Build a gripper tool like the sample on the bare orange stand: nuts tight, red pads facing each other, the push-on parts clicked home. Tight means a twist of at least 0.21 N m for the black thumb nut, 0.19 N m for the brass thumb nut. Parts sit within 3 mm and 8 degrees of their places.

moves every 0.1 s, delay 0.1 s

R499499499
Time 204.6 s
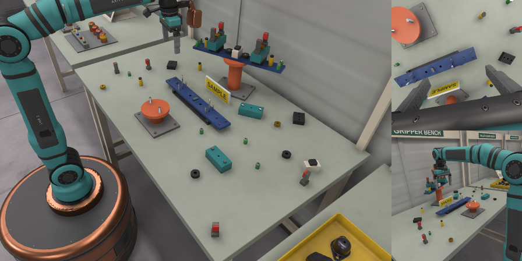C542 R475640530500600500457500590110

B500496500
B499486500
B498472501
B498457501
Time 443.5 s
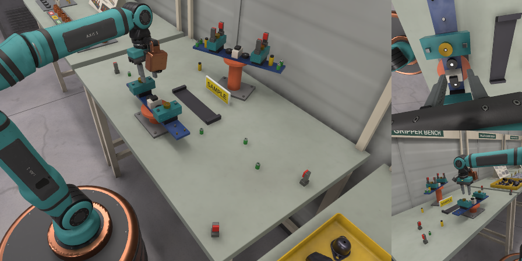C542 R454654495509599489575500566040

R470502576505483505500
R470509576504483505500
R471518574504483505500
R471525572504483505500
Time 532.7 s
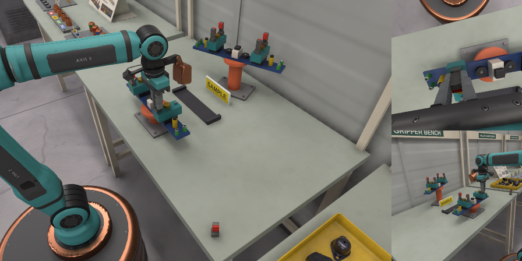C542 R466658455500600500443500582018

R499503500
R499500500
R499497500
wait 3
R499497500500500500510
hold
hold
R499498500
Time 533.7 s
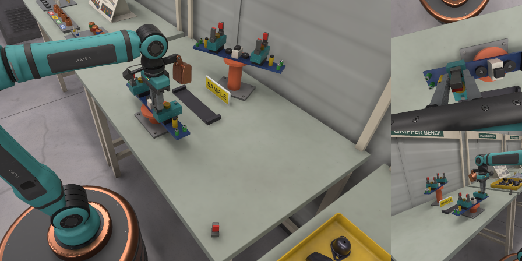C542 R466657455500600500443500582028

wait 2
R499491500
R499482499
R500471498
R502465494500499500500
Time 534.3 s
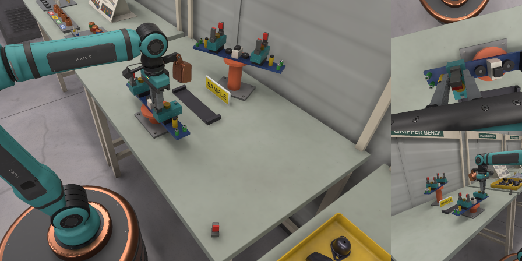C542 R466655455500600500443500582028

R508468481500495500500
R516475464500490500513
R524485447500485500500
R529491436500482500500
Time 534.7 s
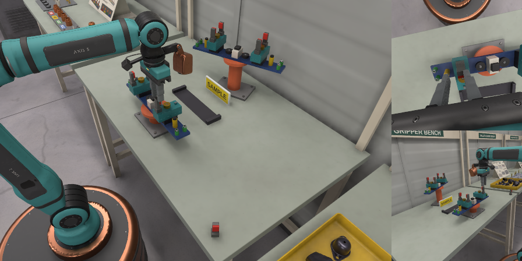C542 R469646449500600500438500579041

R532496430500480500500
R533499427500479500500
R533502426499479500500
R533504425499479500500
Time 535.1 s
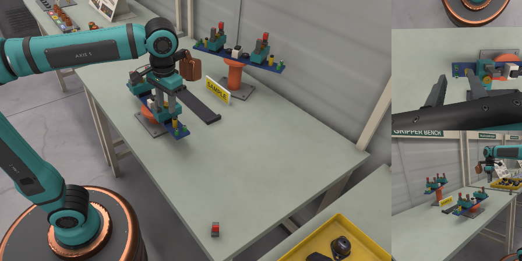C542 R477644432500600501426499567041

R533506425499479499500
R533509425499479499500
R533512426499479499500
R533514426499480500500
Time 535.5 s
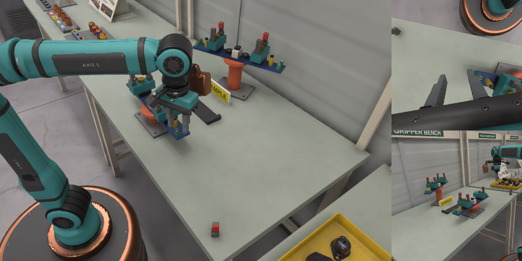C542 R489646408500600501412499547041

R533517427499480500500
R532520428499480500500
R532524429499480500500
R531528431499480499500
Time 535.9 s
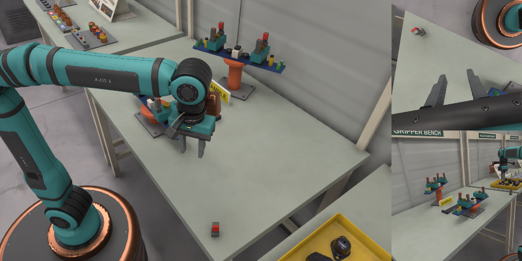C542 R498651389500600501405499530041

R530535434499481499500
R527542438499482499500
R523550446499485500500
R519555456499488500500
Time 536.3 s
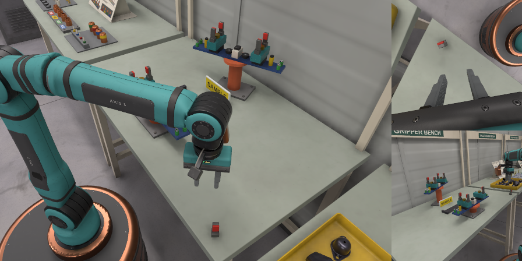C542 R507660369500600501401500511041

R512551470499492500500
R507541483499495500500
R502526492
hold
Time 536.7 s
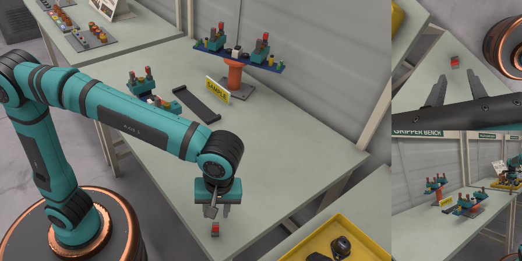C542 R513677358499600501400499500041

hold
hold
hold
R499499501
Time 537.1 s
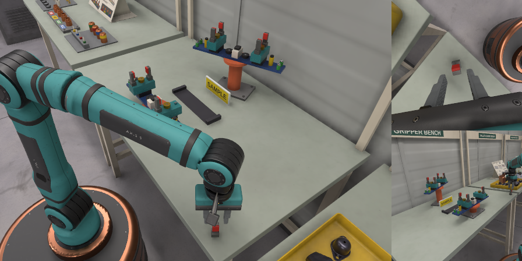C542 R513679357500600500400500499041

hold
hold
hold
R499498502
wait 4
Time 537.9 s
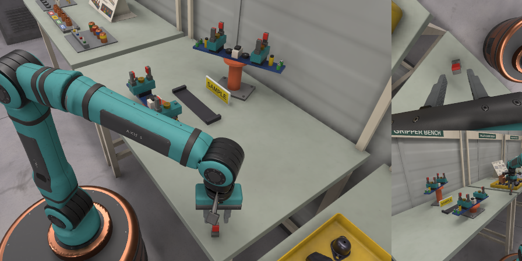C542 R513679358500600500400500499041

R498505500
R498512499500501499500
R498522499500502500500
R499529500
R499529500
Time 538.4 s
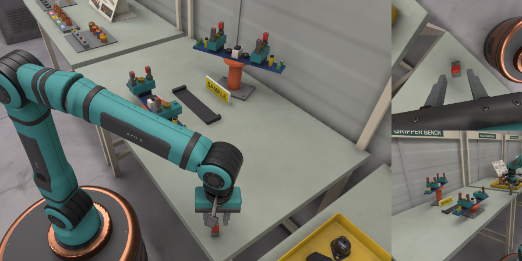C542 R513684357500600500400500501041

R499525501
R499517500
R499510500
hold
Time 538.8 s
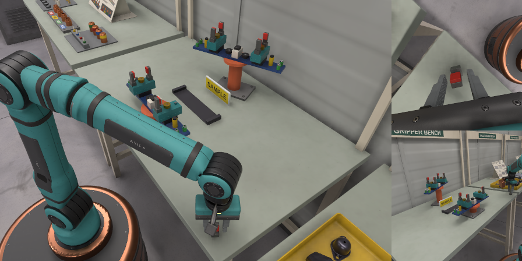C542 R513691357499600500400499501041

hold
hold
R499499501500500499460
hold
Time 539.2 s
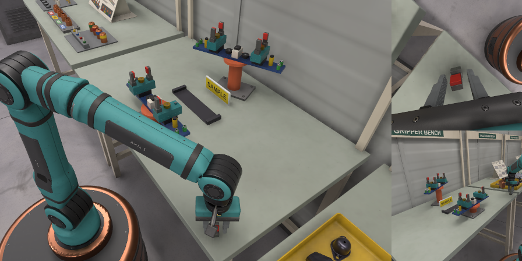C542 R513692357499600500400499501041

hold
hold
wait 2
R498490500
R498480502
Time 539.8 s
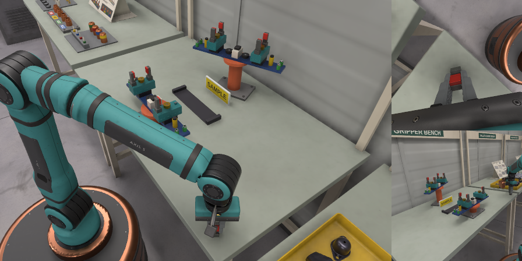C542 R513692357500600500400500501018

R497463507500502500500
R495450515500504500500
R491441527500507500500
R487440539500510500500
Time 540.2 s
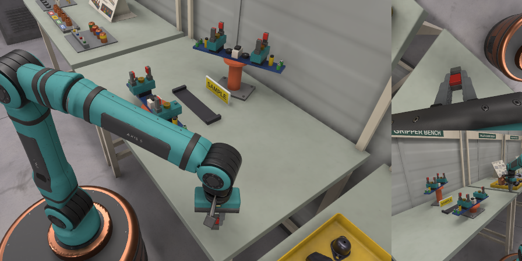C542 R512682359500600500400500503018

R484445550500512500500
R482452558500514500500
R480458564500516500500
R479464567500517500500
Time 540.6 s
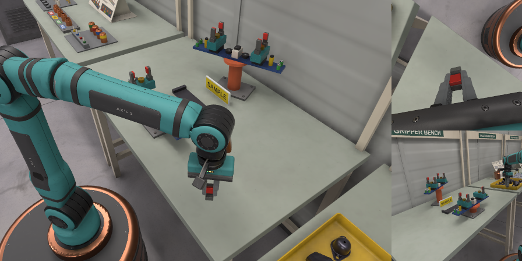C542 R508666374500600500401500516018

R478469570501518500500
R478474572501518500500
R478478573501518500500
R477481575501518500500
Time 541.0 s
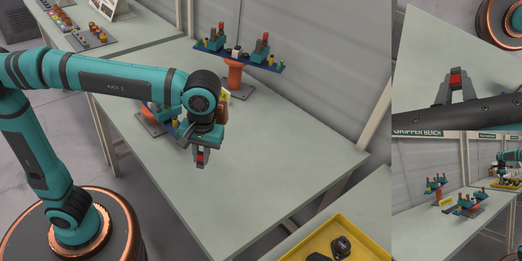C542 R502657394500600499406500533018

R477484575501519500500
R477486575501519500500
R477489575501519500500
R477491576501519500500
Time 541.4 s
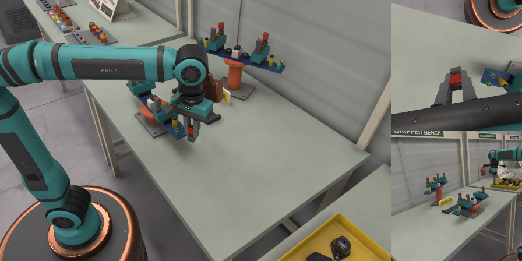C542 R495652419500600499415500553018

R477493576501519500500
R477495576501519500500
R477497576501519500500
R477500575501519500500
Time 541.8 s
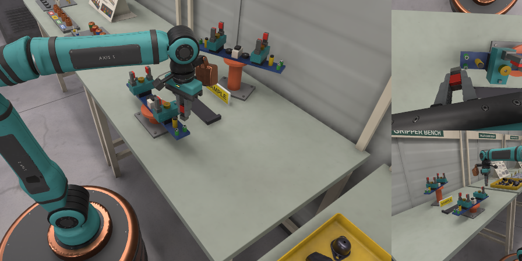C542 R489650438500600499425500566018

R478503572501518500500
R480507565501516500500
R484510549501512500500
R489512532501508500500
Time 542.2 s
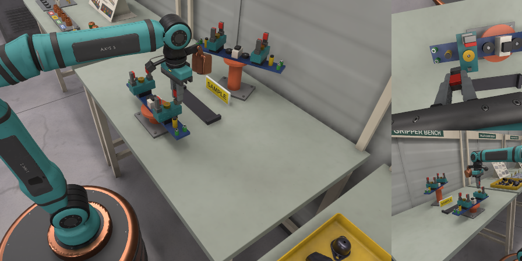C542 R483651459500600499439501579018

R494510516
hold
hold
hold
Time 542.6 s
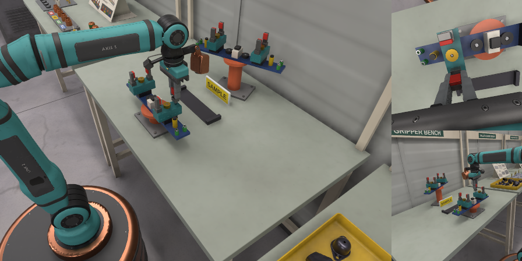C542 R481654465500600500443500582018

hold
R499499500
hold
hold
R499499499
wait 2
R500503499
R500506499
R500510499
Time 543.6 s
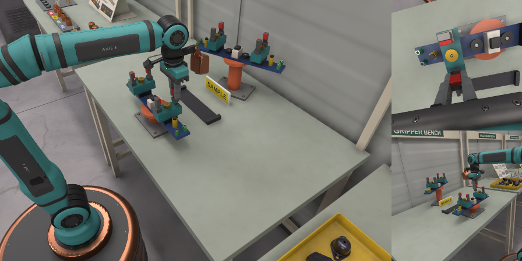C542 R481655465500600500443500582018

R499512499
R499513499
R499512500
R499510500
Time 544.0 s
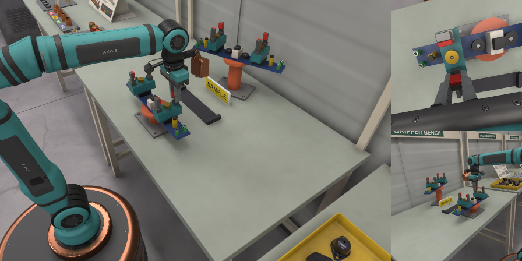C542 R481658465500600500443500582018

R499509500
R499506500
R499503500
R499500500
R499497500
hold
hold
R499496500
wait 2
R499497500500501500510
hold
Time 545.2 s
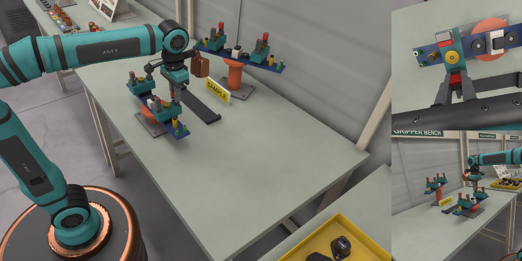C542 R481658465500600500443500582018

hold
R499499500500500500500
hold
hold
R499491499
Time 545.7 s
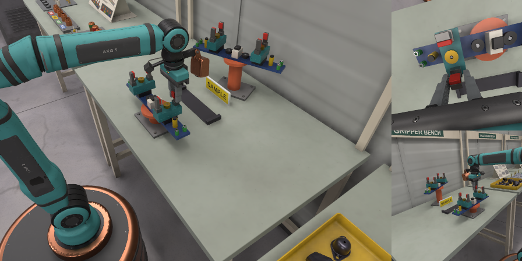C542 R481657465500600500443500582028

R500482499
R500469499
R499459499
R497446499
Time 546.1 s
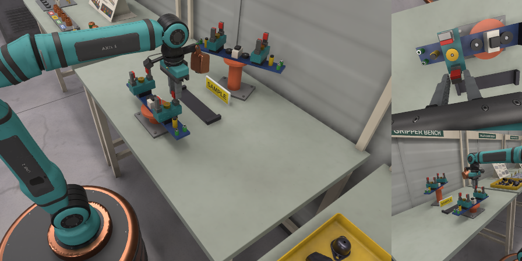C542 R481650465500600500443500582028

R493437497500500500533
R486432494
R478435490
R474451488
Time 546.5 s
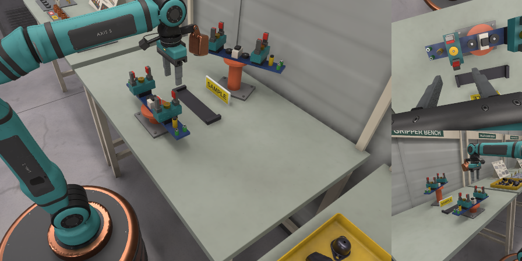C542 R479634464500600500443500582061

R475470488
R482487491
hold
hold
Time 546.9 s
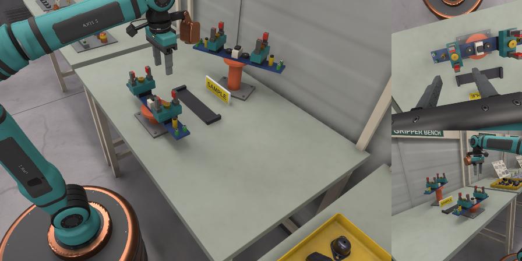C542 R473625461500600500443500582061

hold
hold
hold
hold
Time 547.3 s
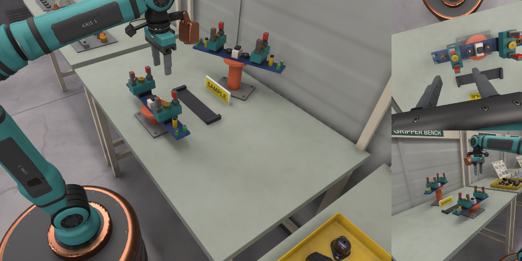C542 R472625461500600500443500582061

hold
hold
hold
hold
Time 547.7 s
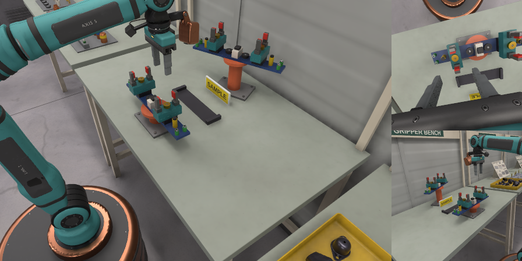C542 R472625461500600500443500582061

done
